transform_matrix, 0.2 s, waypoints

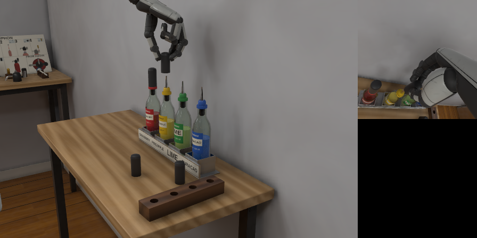R 737 -42 337, 1 0 -100, 93 -38 1, 19, tips 22 45 176, 35 82 178, 10 87 177, -14 61 80, -31 59 72. Base. Camera 91 -1099 507, 53 80 -30, 83 -55 -1
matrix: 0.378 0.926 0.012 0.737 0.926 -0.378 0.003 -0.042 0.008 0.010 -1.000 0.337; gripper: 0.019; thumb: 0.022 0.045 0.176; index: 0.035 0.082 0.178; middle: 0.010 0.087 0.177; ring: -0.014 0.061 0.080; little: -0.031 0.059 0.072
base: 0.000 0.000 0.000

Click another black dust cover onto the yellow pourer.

matrix: 0.378 0.926 0.005 0.741 0.926 -0.378 -0.005 -0.041 -0.002 0.006 -1.000 0.323; gripper: 0.004; thumb: 0.026 0.081 0.161; index: 0.030 0.064 0.171; middle: 0.008 0.070 0.169; little: -0.030 0.059 0.073
base: 0.000 0.000 0.001
